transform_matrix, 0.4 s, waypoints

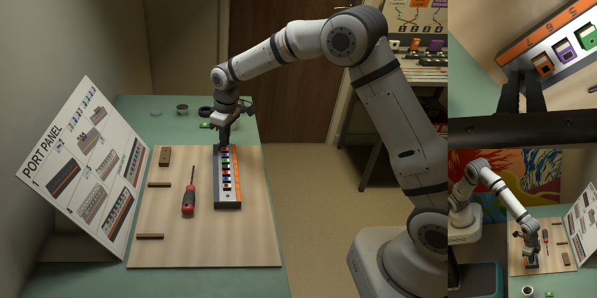R 464 -438 59, 0 0 -100, 51 86 0, 7. Base. Camera 529 409 674, -6 -80 -60, -100 5 3
matrix: -0.859 0.513 -0.005 0.464 0.513 0.859 0.005 -0.438 0.007 0.002 -1.000 0.059; gripper: 0.007
base: 0.000 0.000 0.000

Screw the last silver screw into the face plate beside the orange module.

matrix: -0.861 0.509 -0.005 0.465 0.509 0.861 0.005 -0.438 0.007 0.001 -1.000 0.058; gripper: 0.022
